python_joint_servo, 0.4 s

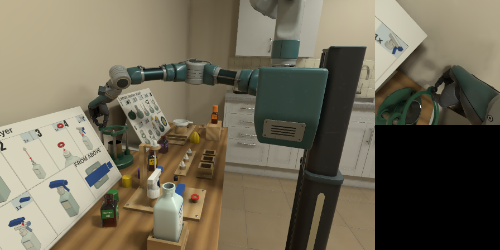R joints 97 7 -101 59 68 -64 48, 724 50 172, 4 -16 -99, 99 17 1, 7, tips 15 33 124, 16 63 126, 7 45 62, -10 43 56, -22 41 51. Torso joints 650. Base. Camera 73 730 420, 35 -90 -27, -93 -37 3
arm.servo_j([1.701, 0.123, -1.760, 1.037, 1.181, -1.120, 0.831])
arm.gripper.move(0.007)
arm.move_thumb(0.015, 0.033, 0.124)
arm.move_index(0.016, 0.063, 0.126)
arm.move_middle(0.007, 0.045, 0.062)
arm.move_ring(-0.010, 0.043, 0.056)
arm.move_little(-0.022, 0.041, 0.051)
torso.move(0.650)
base.move(0.000, 0.000, 0.000)

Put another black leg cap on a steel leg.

arm.gripper.move(0.017)
arm.move_thumb(0.015, 0.025, 0.124)
arm.move_index(0.015, 0.068, 0.125)
arm.move_middle(0.007, 0.044, 0.071)
arm.move_ring(-0.010, 0.041, 0.060)
arm.move_little(-0.021, 0.039, 0.056)
